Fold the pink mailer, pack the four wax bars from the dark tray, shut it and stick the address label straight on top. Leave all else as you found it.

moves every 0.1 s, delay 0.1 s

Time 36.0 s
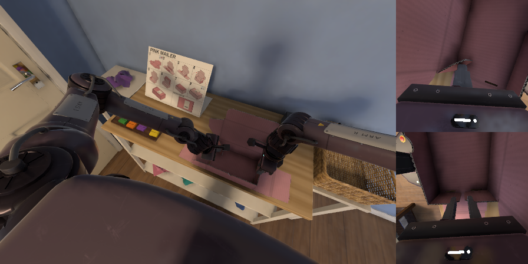C556 R569659305497600495542505591025e610551258 L530663333545582535478548415000e432569325

L520501508503500504500e526503506
L513500508500501502500e517498504
L498495498491503502500
L482490486482505503500
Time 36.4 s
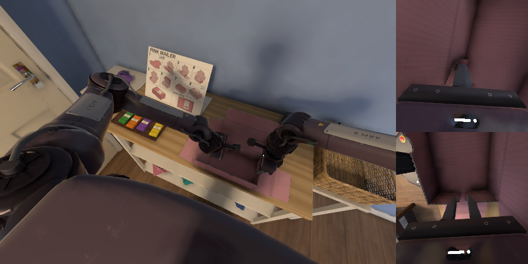C556 R569659305497600495542505591025e609551258 L534662334542585531474544414000e437568327

L469485478479507505500
L462484474479507507500
L460483473482506510500
L458484473486505511500e483483496
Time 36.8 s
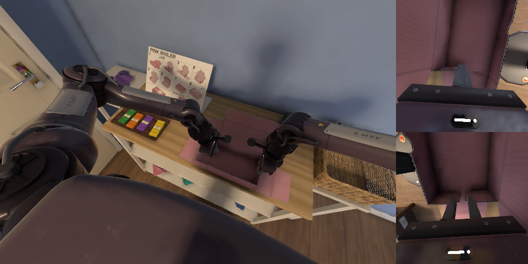C556 R569659305498600495542505591025e610551258 L519655324534594502463515408000e427562325

L456487473489504510500e477486493
L456493475492503508500e474490490
L461506480
L471519486
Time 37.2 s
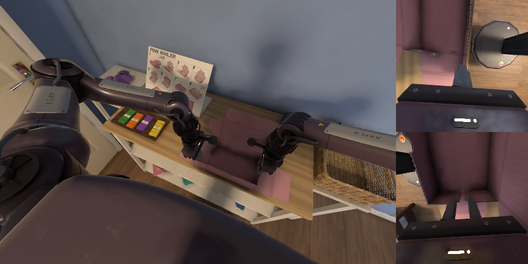C556 R569658305498600495542505591025e610551258 L500652314524597490458501409000e416557321

L485527493
L497528501
L506518512
L512505522
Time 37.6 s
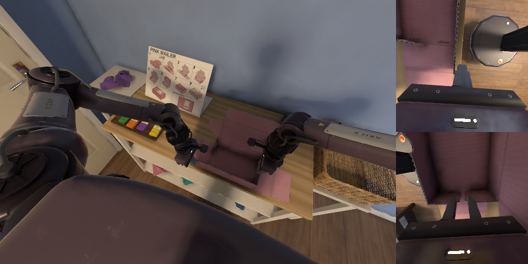C556 R569658305498600495542505591025e610551258 L497663314524597489458500409000e415561320

L518498525
L523498523e524498512
L529498516
L533499507
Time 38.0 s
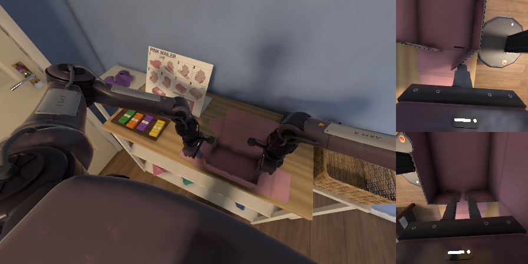C556 R569658305498600495542505591025e610551258 L507662323523597489458500409000e425561325

L532499499
L529500493
L525500487
L521500483
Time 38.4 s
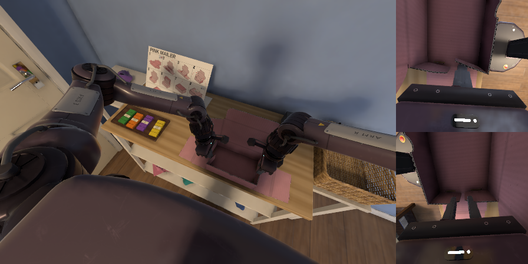C556 R569658305498600495542505591025e610551258 L519662321523597489458500409000e436564328

L516500481
L512501479
L507501480
L503499485
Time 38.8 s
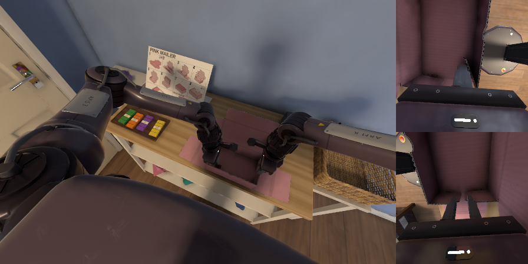C556 R569658305497600495542505591025e610551258 L524662312523597490458501409000e440566328

L500486500e498492501
L496473515499499501500e492483502
L487471525499492503500e486480501
L478478528498484505500
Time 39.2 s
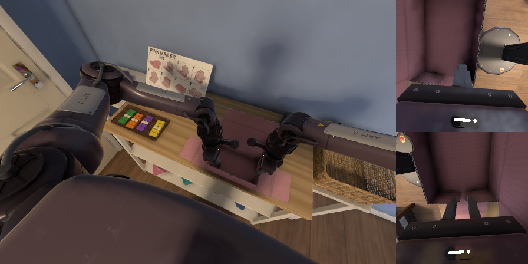C556 R569659305497600495542505591025e609551258 L521654317522597490463499407000e437561329

L468487529497475507500
L462495529497469509500
L463501527498467509500
L468504524499466508500
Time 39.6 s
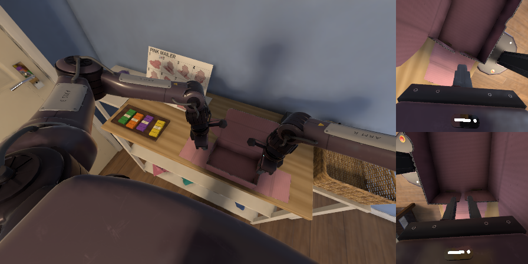C556 R569659305498600495542505591025e610551258 L506650329514599494506493400000e427558326

L473507522500466507500e492499497
L476509520501466507500
L478510519501466507500
L478510518501466506500
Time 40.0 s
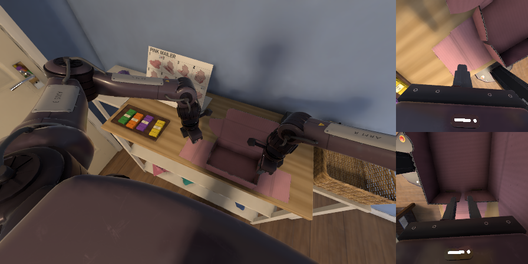C556 R569658305498600495542505591025e610551258 L494654339505600500556497417000e424559325

L478510519501466506500
L478512519501467506500
L481521515501475505500
L486529511501484503500
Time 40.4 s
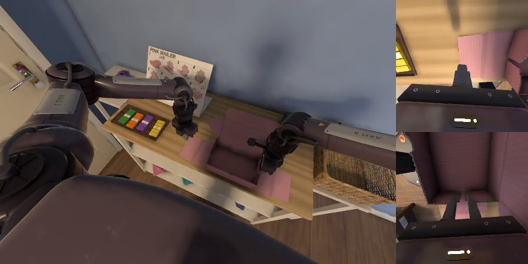C556 R569658305498600495542505591025e610551258 L484660346497600502587504451000e424562324

L492528506501492501500e504508500
L496521502
L500510501
hold
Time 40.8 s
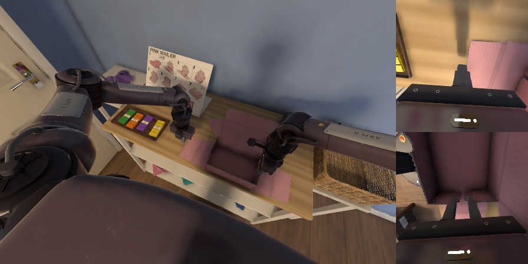C556 R569658304498600495542505591025e610551258 L482670348495600502591505458000e425565324

hold
L501500499
hold
hold
R502514499 L501508501
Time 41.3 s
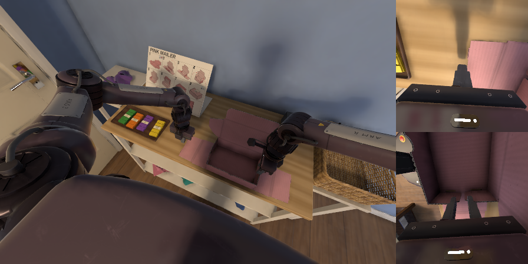C556 R569658305498600495542505591025e610551258 L482670348496600502590505458000e425565324

L502515502
R502514498 L502514501500501501500
L503509500500501500500
L505505498499500498500
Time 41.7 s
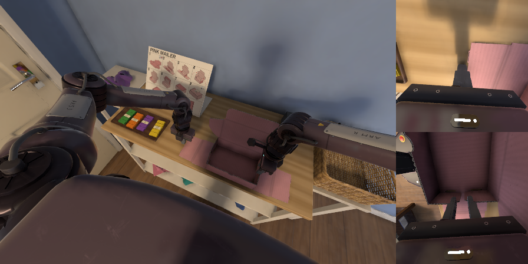C556 R569659305498600495542505591024e610551258 L482675349495600502590505457000e427567324

L509503496498500497500
L510498496
L510490496
L509483496500500498500
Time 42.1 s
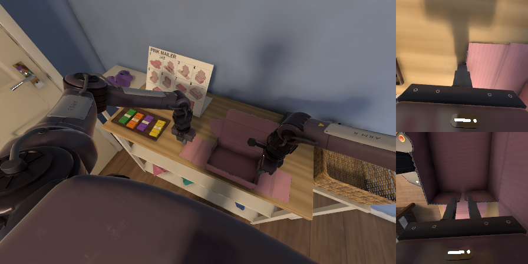C556 R570659304498600495542505591024e610551258 L484674348497600501590503457000e427567324

L511480495499500496500
L513480494497501494500
L516482493496501491500
L518487492495500488500
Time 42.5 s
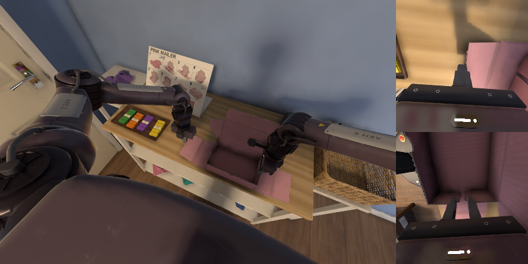C556 R570659304498600495542505591024e610551258 L486666347502600499590498457000e423564323

L520492491494500487500
L523498490493501486500
L527504488493501486500e496504497
L522505490493500487500
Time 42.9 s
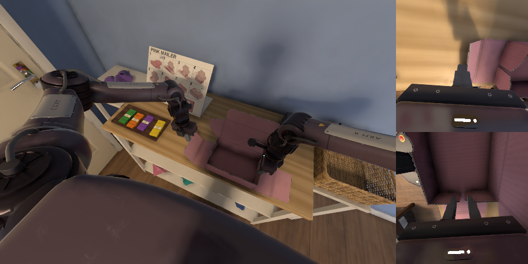C556 R570659305498600496541505591024e611551258 L493663344520598491588478458000e419565321

L516503493494500487500
L508501496497500492500
L505500498
hold
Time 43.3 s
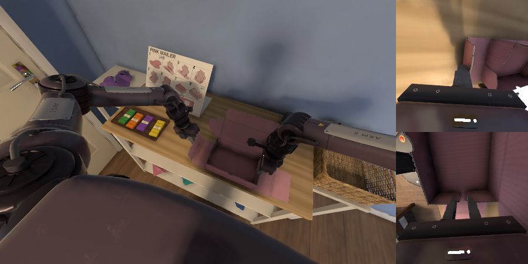C556 R569659305498600495541505591024e610551258 L497664342533593485584463460000e417566320

hold
hold
L504511498
L506520497500500501500
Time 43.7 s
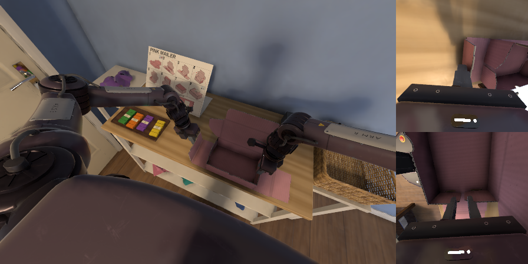C556 R569659305498600495542505591024e610551258 L498664342534593485584463460000e417567320

L506511497502499501500
L506495497504499499520
L510486496504498496500
L512482494504497494540
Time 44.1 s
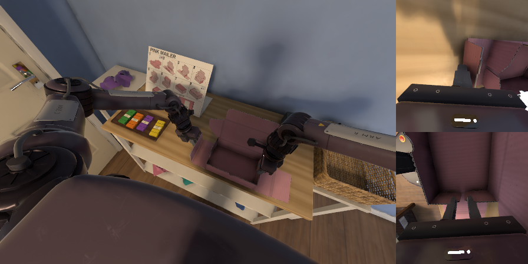C556 R569659304498600495542505591024e610551258 L499667340535593489584464460000e416567319

L513482494504497491540
L513484494505496488540
L515487493505495487530
L516489492505495488500
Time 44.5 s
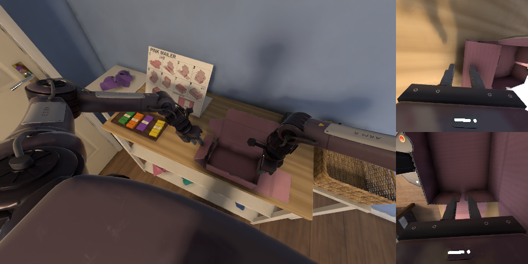C556 R569659305498600496542505591025e610551258 L504659338549587498580454462048e408566314

L520492491503496490500
L524495489503497491500e500503499
L528497487505497495500
L530499486506497501492
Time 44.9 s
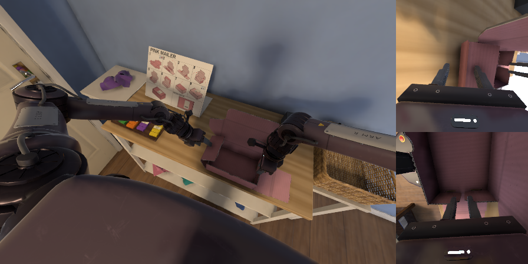C556 R569659305498600496542505591024e610551258 L513656334561579506575445464056e407568313

L528502487509497508500
L522503490512497512494
L513507494513497514500
L506512497514497515497
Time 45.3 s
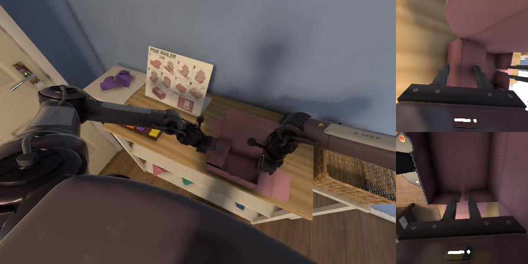C556 R569659305498600496542505591024e610551258 L523657329551583521583460461048e418573318

L502515500514498515500
L500516501514499515484e533512509
L497514502514499515500e532511507
L496511502513499513478e528512504
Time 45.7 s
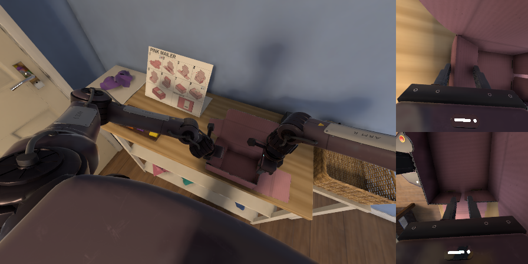C556 R569659305498600496542505591024e610551258 L523662330531586541590488457038e431578322

L499512501509500507500e516508502
L499512501505500501490e504500501
L496513502501500499483
L496513502
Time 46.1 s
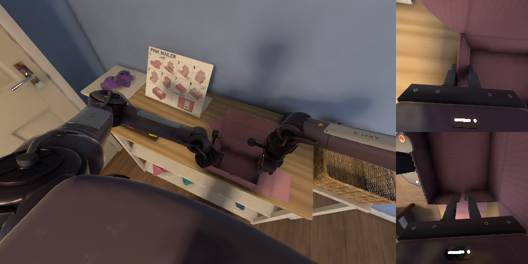C556 R569659305498600496542505591024e610551259 L521665331524581553591501458018e434579323

hold
L500511500
L500515500
L501520499499501501497
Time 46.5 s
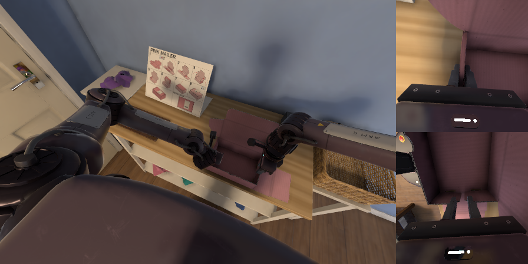C556 R569659305498600496542505591024e610551259 L520667331525581553591500458011e434579323

L501522499
L501521499
L501522499
L501522499499501500500
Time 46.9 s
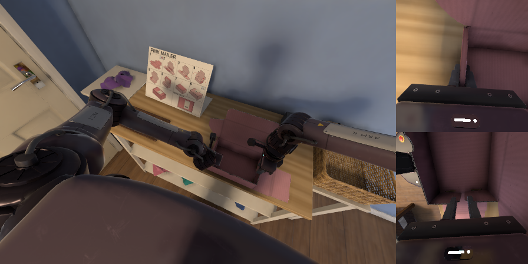C556 R570659306498600496542504591025e610552259 L520670332524582552591500458010e435580323

L501522500
hold
hold
R502498497 L502517500
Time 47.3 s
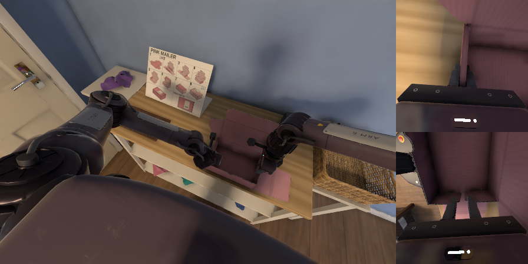C555 R570659306498600496542504591024e610552260 L520671332524583551591500458010e435581323

R505484494499503500476 L502514500
R517479488501514500500 L501513501
R532480480502525499500e527488464
R540490475503533498500e526495459
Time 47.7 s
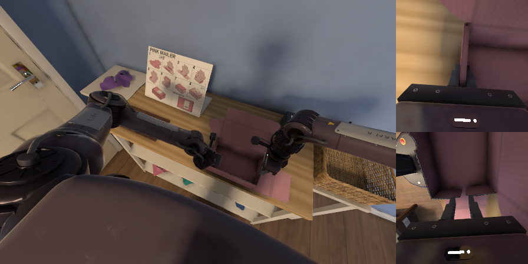C556 R574652300498600497555504584029e617547248 L520671330523583550590500457009e434580321

R541499478502537497500e521501462 Le509496504
R535506486501538498500e514505472
R529509494500539498500e507507484
R525511497500539498500e504507491
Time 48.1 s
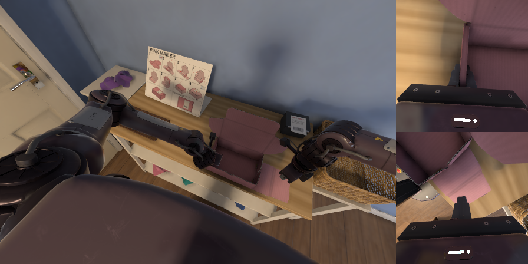C556 R590652293501600501591499542000e623549236 L519671331523583550590500457009e434580323

R525511497500539498500
R525511496500539498500
R525512496500537498500
R521521496500530499500
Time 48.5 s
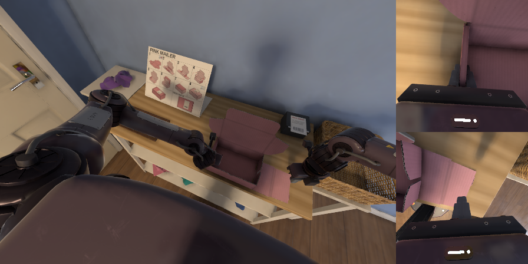C556 R601657291503600499598496483000e625553232 L519671331523583550590500457009e434580322

R517529497500521499500
R511529497500511499500
R505524499
R502521500e497506506
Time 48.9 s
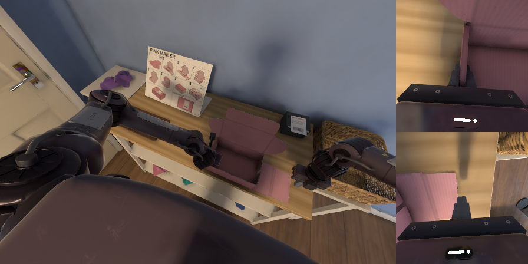C556 R608668289504600498590495457000e624559232 L519671331523583550590500457009e434580322

R500519500
R499514501
R499509501
R495505503501500502500
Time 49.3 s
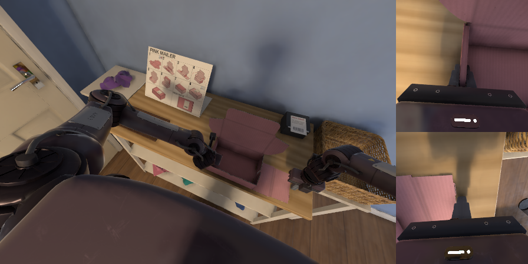C556 R608675289504600498590495457000e623561234 L519671331523583550590500457009e434580322

R491504505502500503500
R490498505501500503500
R490491505
R492484504501500502500
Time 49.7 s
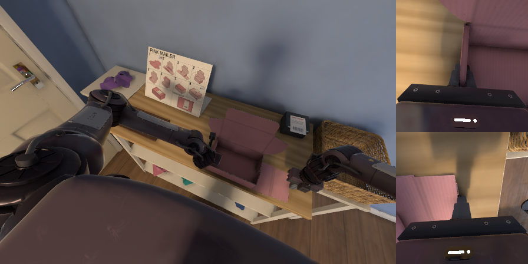C556 R607674290502600499590497457000e623561234 L519671331523583550590500457009e433580323

R490480505502499503500
R488480506503499506500
R486482507504500509500
R484487508506500511500
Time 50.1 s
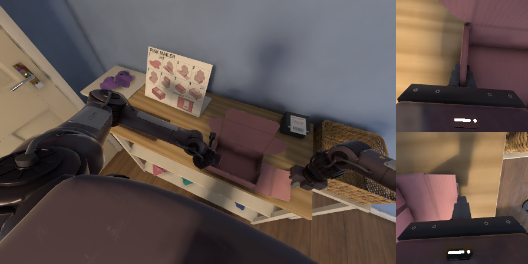C556 R605666291497600501590503457000e625558229 L519671331523583550590500457009e433580323

R482492509506499513500
R478498511507499514500
R474503513507499515500
R478506511506500514500e500507496
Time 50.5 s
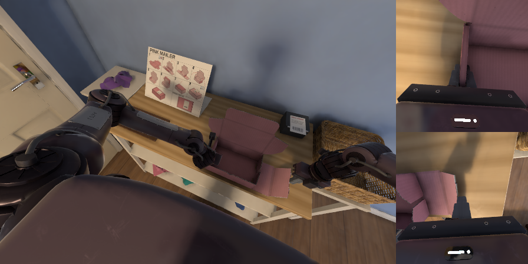C556 R598663294479597510588523459000e626559225 L519671332523583550590500457009e433580323

R484503508506500512500e501503494
R491501503504500507500
hold
hold
